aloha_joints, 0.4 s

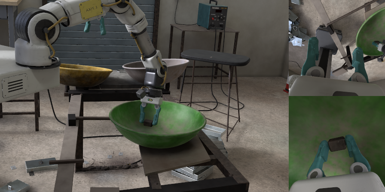R joints 21 65 -1 84 -12 45 -27, 429 -356 93, -28 -6 -96, -25 97 1, 33. L joints 13 55 66 73 131 -81 -131, 518 -22 374, 0 0 -100, 0 -100 0, 72. Torso joints 609. Camera -719 -1024 620, 81 49 -31, 53 -84 6
[0.224, 0.955, 1.149, 1.272, 2.287, -1.419, -2.285, 1.00, 0.361, 1.138, -0.016, 1.462, -0.202, 0.789, -0.467, 0.46, 0.609]

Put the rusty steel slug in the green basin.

[0.224, 0.955, 1.149, 1.272, 2.287, -1.420, -2.285, 1.00, 0.388, 1.357, -0.024, 1.263, -0.209, 0.753, -0.490, 0.00, 0.609]
